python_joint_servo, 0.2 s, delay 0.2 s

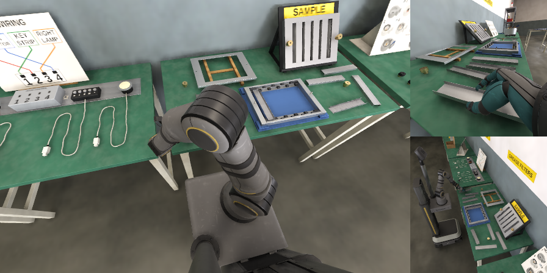R joints -46 22 3 128 106 -63 28, 423 144 27, 75 6 -66, 8 -100 0, 19, tips 12 17 104, 13 60 105, 5 36 58. Torso joints 466. Base. Camera 5 145 601, 49 -11 -86, -22 -98 0
arm.servo_j([-0.811, 0.389, 0.045, 2.236, 1.853, -1.100, 0.494])
arm.gripper.move(0.019)
arm.move_thumb(0.012, 0.017, 0.104)
arm.move_index(0.013, 0.060, 0.105)
arm.move_middle(0.005, 0.036, 0.058)
torso.move(0.466)
base.move(0.000, 0.000, 0.000)

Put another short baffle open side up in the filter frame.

arm.servo_j([-0.694, 0.171, -0.028, 2.324, 1.798, -1.027, 0.324])
arm.gripper.move(0.004)
arm.move_thumb(0.014, 0.029, 0.102)
arm.move_index(0.015, 0.048, 0.102)
arm.move_middle(0.005, 0.036, 0.055)
